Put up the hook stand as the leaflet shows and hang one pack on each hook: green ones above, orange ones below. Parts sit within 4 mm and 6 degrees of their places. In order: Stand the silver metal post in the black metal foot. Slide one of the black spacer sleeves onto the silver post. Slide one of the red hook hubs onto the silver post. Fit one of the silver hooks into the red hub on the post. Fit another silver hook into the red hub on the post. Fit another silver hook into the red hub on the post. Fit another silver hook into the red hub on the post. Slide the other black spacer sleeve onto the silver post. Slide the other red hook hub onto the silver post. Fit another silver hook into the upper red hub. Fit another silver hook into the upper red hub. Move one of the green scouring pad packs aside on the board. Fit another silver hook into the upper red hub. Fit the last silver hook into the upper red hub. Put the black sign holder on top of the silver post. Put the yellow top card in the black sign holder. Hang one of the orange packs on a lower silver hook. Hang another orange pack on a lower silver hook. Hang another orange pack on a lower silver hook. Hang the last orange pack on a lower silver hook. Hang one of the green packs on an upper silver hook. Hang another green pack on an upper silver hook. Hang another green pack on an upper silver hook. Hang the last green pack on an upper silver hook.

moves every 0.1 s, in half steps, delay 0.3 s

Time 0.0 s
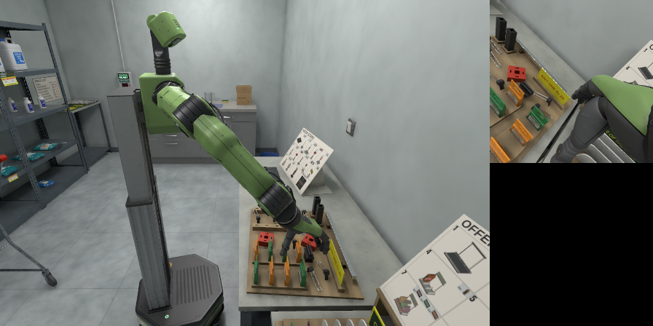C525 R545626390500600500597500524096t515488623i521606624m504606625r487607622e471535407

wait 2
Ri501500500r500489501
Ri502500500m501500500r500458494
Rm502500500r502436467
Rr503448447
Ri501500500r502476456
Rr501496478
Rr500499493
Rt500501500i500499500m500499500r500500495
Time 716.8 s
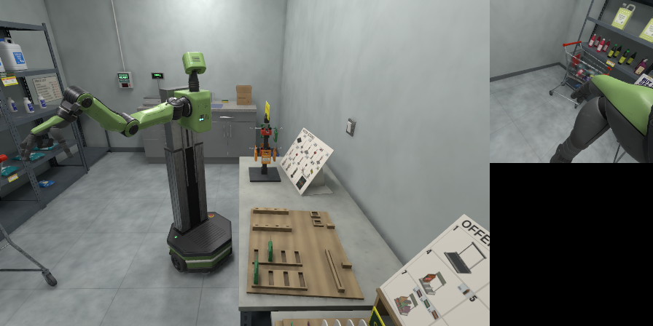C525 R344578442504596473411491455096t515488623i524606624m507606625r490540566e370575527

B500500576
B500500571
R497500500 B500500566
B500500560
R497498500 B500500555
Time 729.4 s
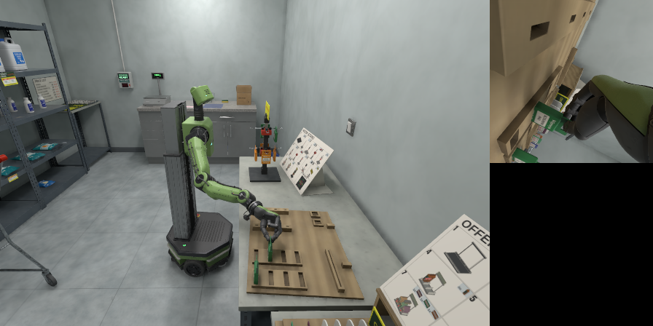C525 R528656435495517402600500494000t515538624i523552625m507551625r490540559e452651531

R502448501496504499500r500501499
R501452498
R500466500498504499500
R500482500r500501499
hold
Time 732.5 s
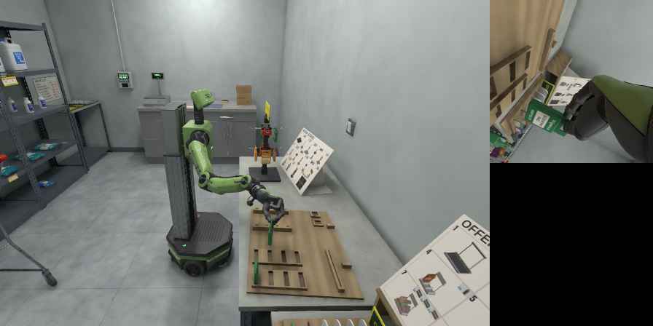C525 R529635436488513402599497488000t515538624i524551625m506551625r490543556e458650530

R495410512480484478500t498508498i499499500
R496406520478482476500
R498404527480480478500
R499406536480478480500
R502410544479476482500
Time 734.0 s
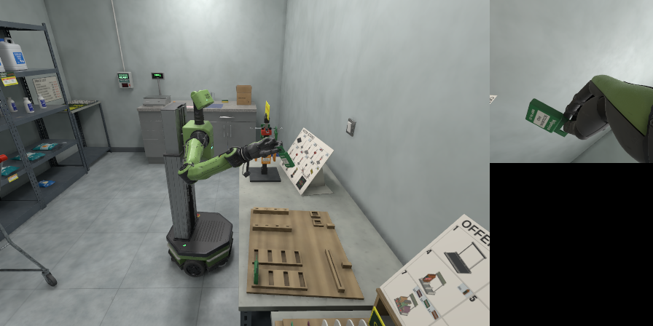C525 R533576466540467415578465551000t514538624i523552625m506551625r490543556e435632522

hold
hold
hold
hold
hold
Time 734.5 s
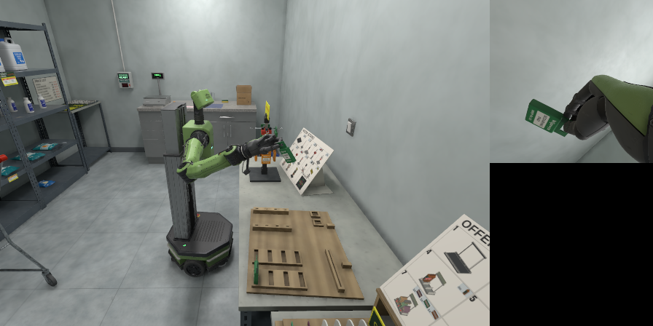C525 R534574468543465417577466554000t514538624i523552625m507551625r490543556e434631522

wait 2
R503492518498494499500
R506482536496486499500
R508474553493480499500
R510472566490476499500
R511476571490474502500
R512480573492474504500
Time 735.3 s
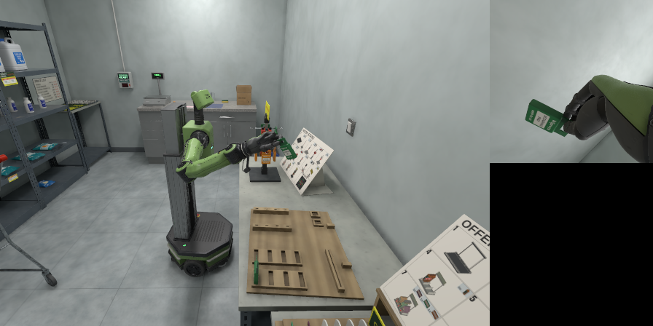C525 R535572473548463421573466560000t514538624i523552625m507551625r490543556e434630522

R509482573492474506500
R508488575492474506500
R508492575494474508500
R506496573492472509500
R505500572494474510500t499509497i500499500m499494497
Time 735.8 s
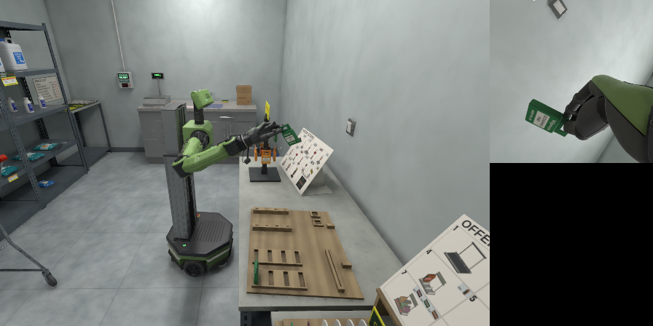C525 R538566493567460437557474578000t514538624i523552625m507551625r490543556e430624521

R503504552496482507500
R499502523497492503500
hold
hold
R500498500
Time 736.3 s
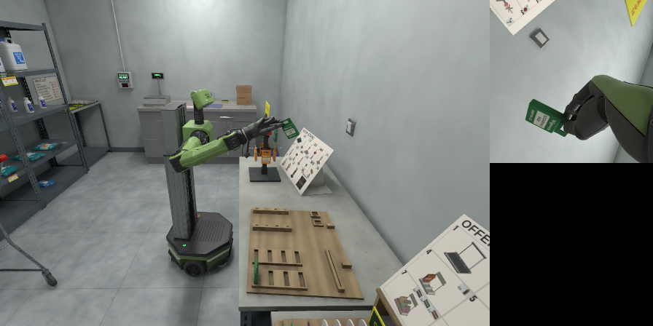C525 R541566511581462454542481589000t514538624i524552625m507551625r490543556e427618522

hold
hold
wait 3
R502502520499494504500
R503506539499486507500
R503510555497480510500
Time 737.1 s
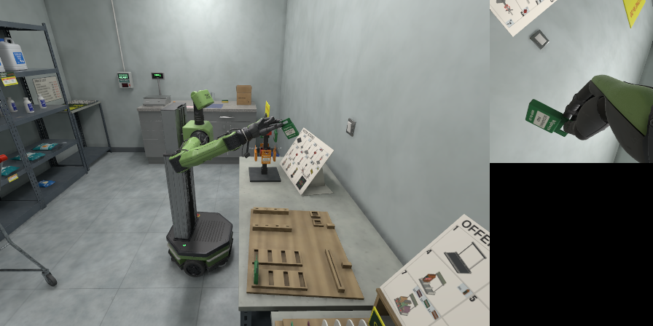C525 R540566511581462455541482589000t514538624i524552625m507551625r490543556e426618522

R503514565494478513500
R501516571496476515500
R498518571497476516500
R495520569496476517500
R492522569496476517500
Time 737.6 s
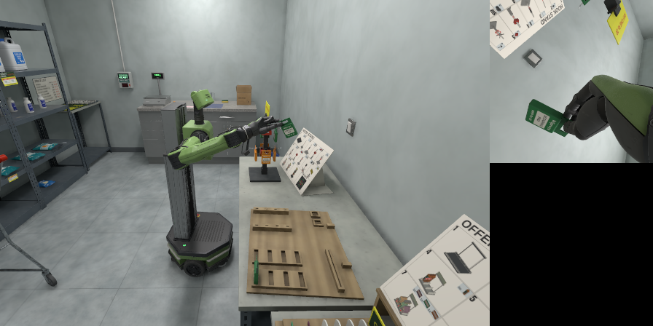C525 R542569524590469469529488595000t514538624i524552625m507551625r490543556e425614522

R492526569495478519500
R490530568496478520500
R487530565496478520500
R484532562495478522500
R482534558496480523500
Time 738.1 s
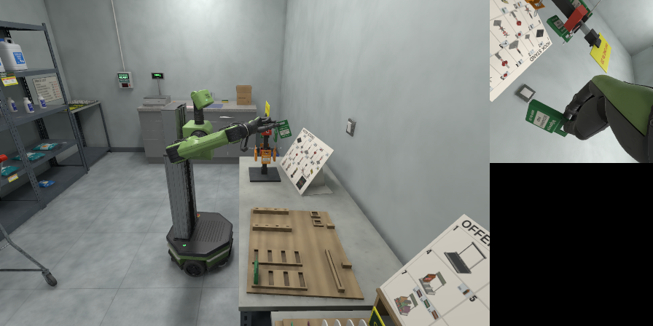C525 R541576543598483490510494599000t514538624i524552625m507551625r490543556e423607524

R481536557496480523500
R478538557496480523500
R477538556495480525500
R472538555497482526500t500508497
R472538552497482526500
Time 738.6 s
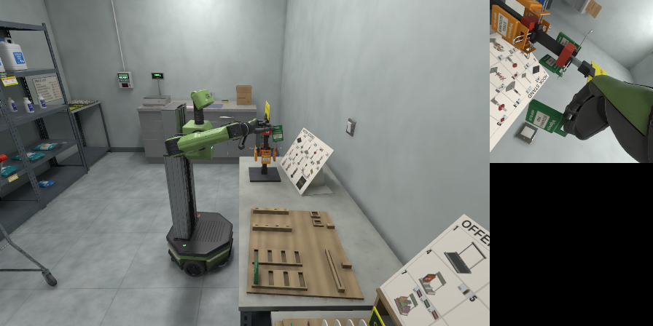C525 R537586560599504509491498600000t514538624i524552625m507551625r490543556e422600525

R477530540496486520500
R483520527496490515500
R490512512
R497504503500498503500
hold
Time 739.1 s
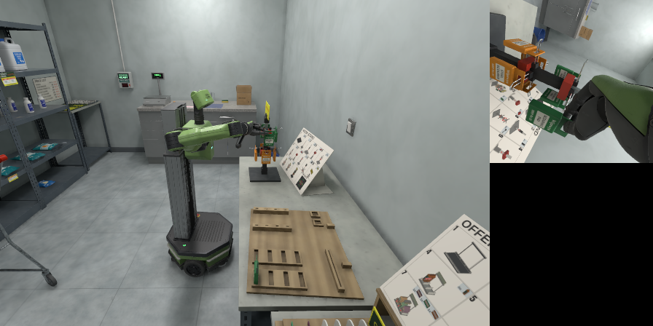C525 R530596574594525523477498597000t515538624i524552625m507551625r490543556e422594528

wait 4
R499500502
hold
hold
hold
R498498512497504503500
R496498523496508505500
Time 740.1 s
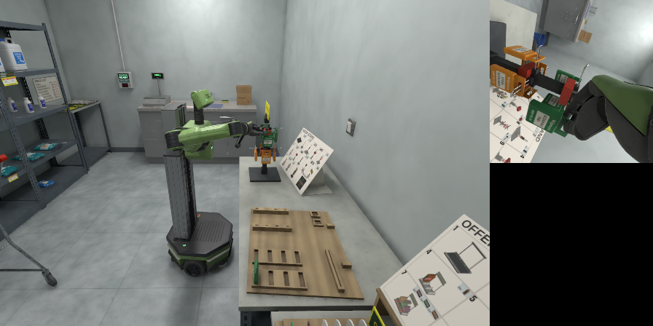C525 R529597575593527525475497597000t515538624i524552625m507551625r490543556e422593528

R497498529496508502500
R497500529498508499500
R499502526500506497500
R499504526500506494500
R501504527500506494500
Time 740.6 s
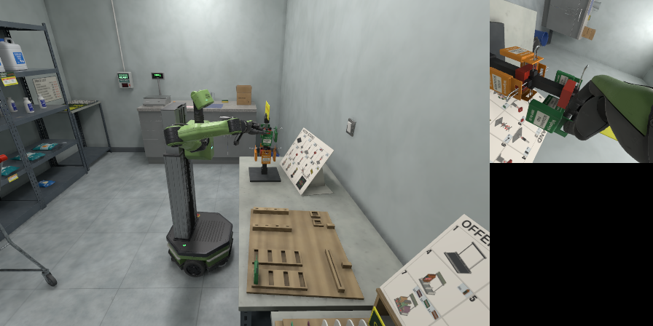C525 R529597579594530519480499598000t515538624i524552625m507551625r490543556e420589530

R499504526501508493500
R499502526501508493500
R498504524502508491500
R499506523502506488500
R499510520502504488500
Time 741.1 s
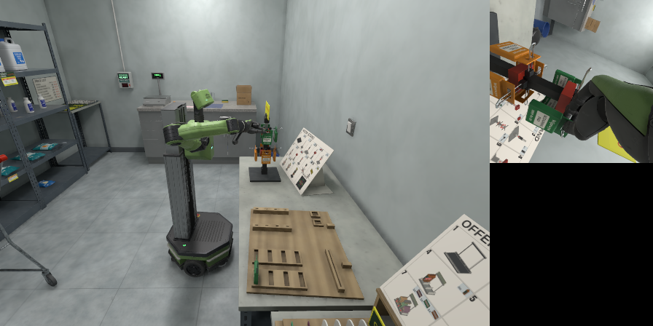C525 R529598586596525513487500599000t515538624i524552625m507551625r490543556e419587531

R498506512
hold
R499498502501500498500
hold
R500500500
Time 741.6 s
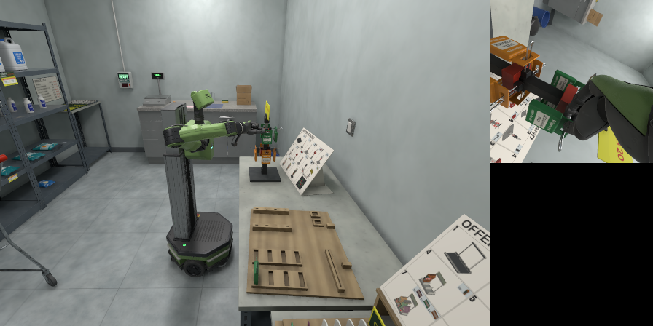C525 R528599590598518509491499600000t515538624i524552625m507551625r490543556e419589530

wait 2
Rt500504499i500499500m499497499
Rt500499500i500499500m500499500
Rt500498500i500502500m500501500
Rt500497500i500503500m500503500
R500500500t500497500i500505500m500504500
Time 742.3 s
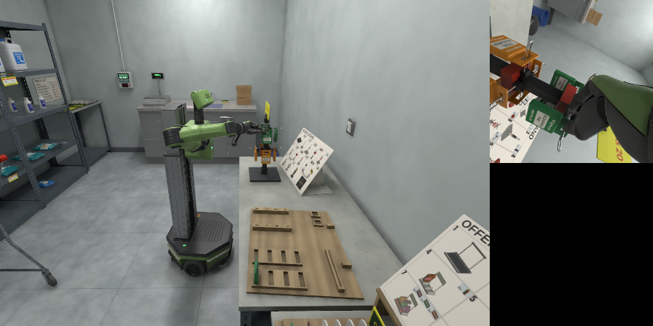C525 R528599591598517509491499600000t515538624i524552625m507551625r490543556e419590530

Rt500494500i500510500m500510500r500499502
Rt500496500i500508500r500499505
Rr500499505
Rr500499505
Rr500499505
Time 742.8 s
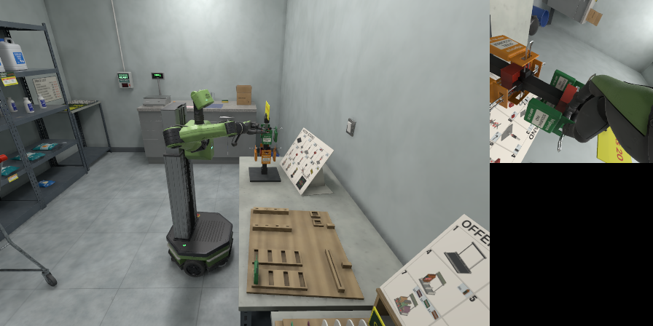C525 R528599590598517509491499600008t515533624i524557625m507556625r490543556e419590530

Rr500499505
hold
R497496500499500502500
R492486501499498504500
R483476499498494506500
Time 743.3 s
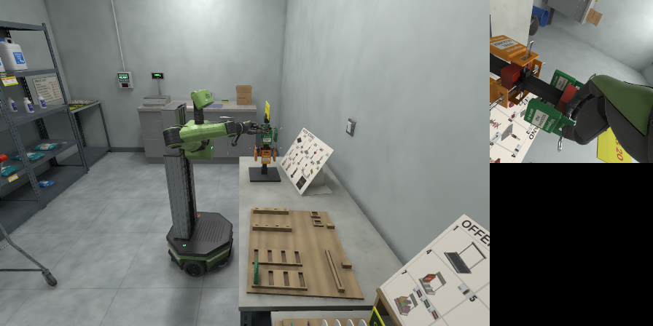C525 R528599590598517509491499600017t515531624i524562625m507562625r490541564e419590530

R476468498498492509500
R473464498497492510500
R470460498496494507500
R473466498498496506500
R478476498
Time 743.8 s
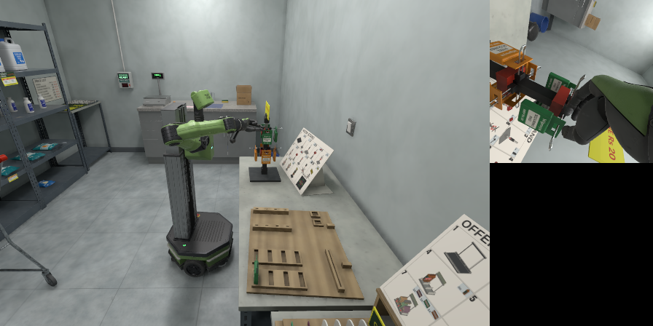C525 R525594590597521512487500599017t515531624i524562625m507562625r490540566e416587532

R488486498499498502500
hold
hold
hold
hold
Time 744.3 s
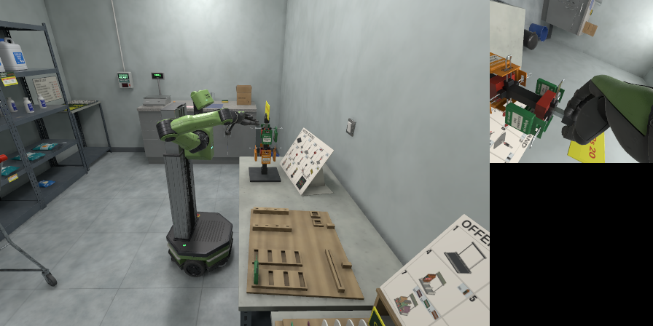C525 R519587590595526515484501599017t515531624i524562625m507562625r490540566e411583535

Rt500500501
Rt500496502i500507502m499497498
Rt500483503i498521503m498486486
Rt500469501i495533501m499480467
Rt501466498i496534497m500487459
Rt500472496i494523495m501494468
Ri495511496
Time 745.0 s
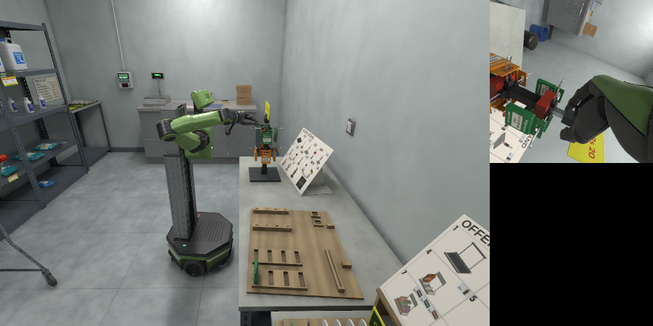C525 R519587590595526515484501599028t515521627i523576628m505553617r490540566e411583535

Rt500493498m501499494
Rm500501495
Rm500501496
hold
hold
